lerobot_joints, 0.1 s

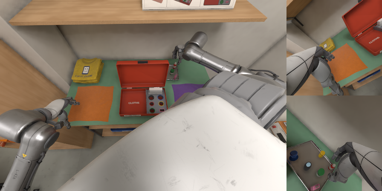R joints -22 61 11 115 39 -62 42, 432 -634 149, -2 2 -100, 89 -45 -3, 47, tips 13 19 134, 25 82 135, 7 83 135, -11 44 71. L joints 22 33 -41 138 26 -91 31, 479 97 190, 0 0 -100, -81 59 0, 104, tips 9 10 133, 25 -112 135, 6 -113 135, -11 -113 131. Torso joints 889. Base. Head -40 60. Camera 105 -46 711, 39 -32 -86, -64 -77 0
{"right_j1.pos": -22.0, "right_j2.pos": 60.8, "right_j3.pos": 11.0, "right_j4.pos": 114.9, "right_j5.pos": 38.8, "right_j6.pos": -62.1, "right_j7.pos": 42.5, "right_grip.pos": 45, "right_thumb_x.pos": 13.4, "right_thumb_y.pos": 19.3, "right_thumb_z.pos": 134.3, "right_index_x.pos": 25.3, "right_index_y.pos": 81.9, "right_index_z.pos": 135.5, "right_middle_x.pos": 6.8, "right_middle_y.pos": 82.6, "right_middle_z.pos": 135.1, "right_ring_x.pos": -10.7, "right_ring_y.pos": 43.9, "right_ring_z.pos": 71.0, "left_j1.pos": 21.6, "left_j2.pos": 33.2, "left_j3.pos": -41.0, "left_j4.pos": 138.4, "left_j5.pos": 26.3, "left_j6.pos": -90.5, "left_j7.pos": 31.2, "left_grip.pos": 100, "left_thumb_x.pos": 8.8, "left_thumb_y.pos": 9.9, "left_thumb_z.pos": 133.1, "left_index_x.pos": 24.9, "left_index_y.pos": -112.5, "left_index_z.pos": 134.8, "left_middle_x.pos": 6.5, "left_middle_y.pos": -112.6, "left_middle_z.pos": 135.3, "left_ring_x.pos": -11.4, "left_ring_y.pos": -113.3, "left_ring_z.pos": 131.3, "t1.pos": 889.2, "forward.pos": 0.0, "left.pos": 0.0, "turn_left.pos": 0.0, "pan.pos": -39.8, "tilt.pos": 59.6}

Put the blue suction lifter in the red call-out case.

{"right_j1.pos": -18.4, "right_j2.pos": 64.6, "right_j3.pos": 8.7, "right_j4.pos": 114.2, "right_j5.pos": 44.4, "right_j6.pos": -60.2, "right_j7.pos": 36.3, "right_grip.pos": 45, "right_thumb_x.pos": 13.9, "right_thumb_y.pos": 19.2, "right_thumb_z.pos": 134.4, "right_index_x.pos": 25.3, "right_index_y.pos": 82.0, "right_index_z.pos": 135.5, "right_middle_x.pos": 6.7, "right_middle_y.pos": 82.5, "right_middle_z.pos": 135.0, "right_ring_x.pos": -10.7, "right_ring_y.pos": 44.1, "right_ring_z.pos": 70.3, "left_j1.pos": 21.5, "left_j2.pos": 33.2, "left_j3.pos": -41.0, "left_j4.pos": 138.6, "left_j5.pos": 26.3, "left_j6.pos": -90.6, "left_j7.pos": 31.2, "left_grip.pos": 100, "left_thumb_x.pos": 8.8, "left_thumb_y.pos": 9.9, "left_thumb_z.pos": 133.1, "left_index_x.pos": 24.9, "left_index_y.pos": -112.5, "left_index_z.pos": 134.8, "left_middle_x.pos": 6.5, "left_middle_y.pos": -112.6, "left_middle_z.pos": 135.3, "left_ring_x.pos": -11.4, "left_ring_y.pos": -113.3, "left_ring_z.pos": 131.3, "t1.pos": 889.2, "forward.pos": 0.0, "left.pos": 0.0, "turn_left.pos": 0.0, "pan.pos": -39.8, "tilt.pos": 59.6}
